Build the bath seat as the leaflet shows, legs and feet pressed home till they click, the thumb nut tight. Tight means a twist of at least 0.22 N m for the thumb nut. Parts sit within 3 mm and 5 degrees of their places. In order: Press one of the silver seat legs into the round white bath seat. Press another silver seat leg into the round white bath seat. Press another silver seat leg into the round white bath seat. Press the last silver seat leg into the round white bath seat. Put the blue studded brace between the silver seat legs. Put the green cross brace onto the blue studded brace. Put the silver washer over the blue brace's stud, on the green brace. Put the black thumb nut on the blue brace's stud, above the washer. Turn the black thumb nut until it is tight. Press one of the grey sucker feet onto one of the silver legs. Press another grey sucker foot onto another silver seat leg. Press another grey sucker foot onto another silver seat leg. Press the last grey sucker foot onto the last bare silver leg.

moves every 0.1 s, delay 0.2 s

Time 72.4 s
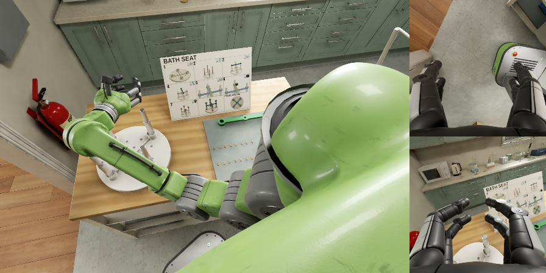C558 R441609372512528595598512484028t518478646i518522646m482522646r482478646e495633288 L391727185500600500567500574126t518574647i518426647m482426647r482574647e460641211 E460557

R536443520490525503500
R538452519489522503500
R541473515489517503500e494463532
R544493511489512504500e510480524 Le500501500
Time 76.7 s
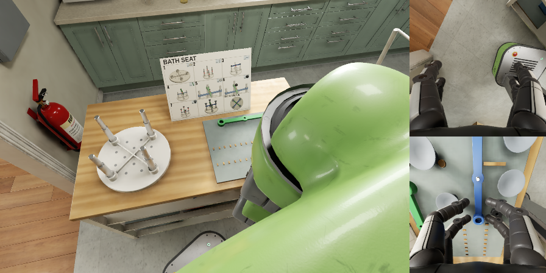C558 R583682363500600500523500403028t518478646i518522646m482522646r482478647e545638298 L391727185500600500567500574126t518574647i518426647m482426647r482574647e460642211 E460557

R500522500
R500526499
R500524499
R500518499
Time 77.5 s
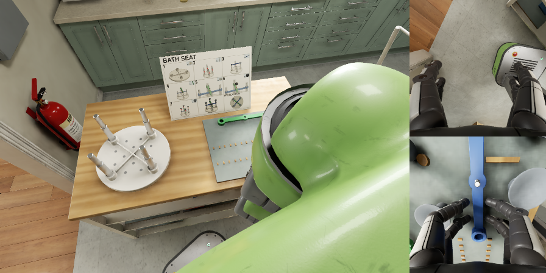C558 R583695363500600500522500402028t518478646i518522646m482522646r482478647e545640296 L391726185500600500567500574126t518574647i518426647m482426647r482574647e460642211 E460557

hold
Rt500502500i500498500m500498500r500502500
Rt500508500i500492500m500492500r500508500
Rt500504500i500497500m500497500r500503500
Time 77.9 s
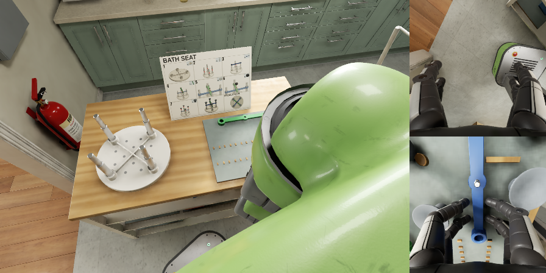C558 R583695363500600500522500402028t518478646i518522646m482522646r482478646e544640296 L391726185500600500567500574126t518574647i518426647m482426647r482574647e460642211 E460557

Rt500508497i500488496m500487496r500513496
Rt500517492i500474488m500474487r500527487
Rt500527485i500462477m500462476r500538476
Rt500527484i500462476m500461475r500539475
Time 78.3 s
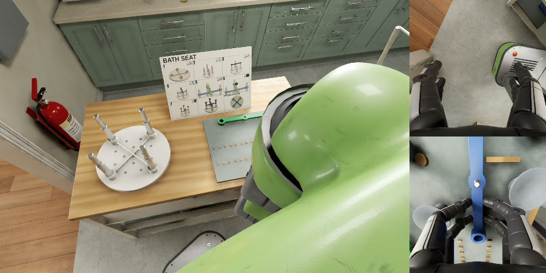C558 R583695363500600500522500402016t519484646i518516646m482516646r482484646e544640296 L391726185500600500567500574126t518574647i518426647m482426647r482574647e460642211 E460557

Rt500527485i500463477m500462476r500538476
hold
Rt500526486
hold
R500498499
R500494499
R500487499
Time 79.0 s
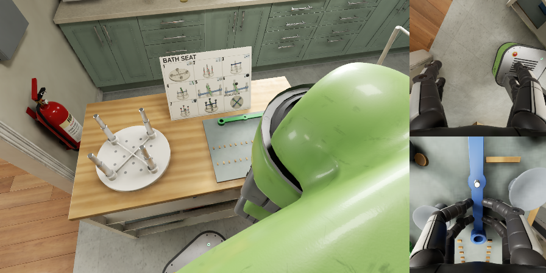C558 R583695363500600500522500402013t519486645i518515645m482515645r482486645e544640296 L391726185500600500567500574126t518574647i518426647m482426647r482574647e460642211 E460557

R498476500
R495466500
R485462500500498500500
R473462500500497500500
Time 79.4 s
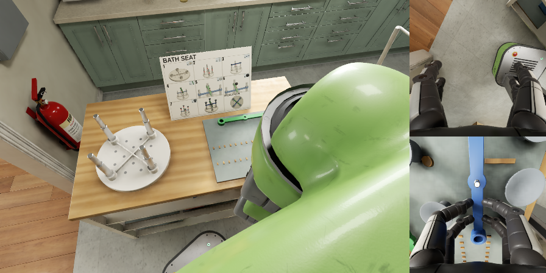C558 R582690363500600500522500402013t519486645i518515645m482515645r482486645e544639296 L391725185500600500567500574126t518574647i518426647m482426647r482574647e460642211 E460557

R458468502500496500500
R446473503500495500500e483488493 Le500501500
R439477503500494500500
R437478502499494500500
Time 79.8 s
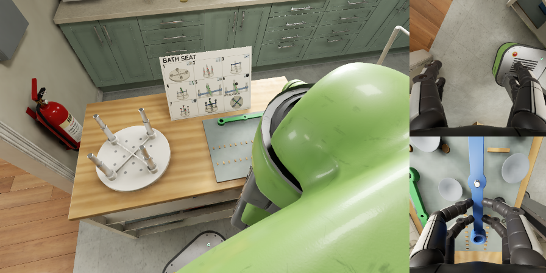C558 R569674363501600501526501403013t519486645i518515645m482515645r482486645e539636295 L391726185500600500567500574126t518574647i518426647m482426647r482574647e460642211 E460557

R437479503499495500500
R437479503500495500500
R437479503500494500500
R437479502500494500500
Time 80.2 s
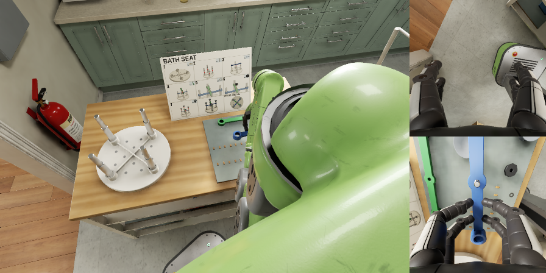C558 R544666365502600501533500406013t519486645i518515645m482515645r482486645e533631293 L391726185500600500567500574126t518574647i518426647m482426647r482574647e460643211 E460557

R436478502500493500500
R436478501500493501500
R437477500500492501500
R438477498500491501500
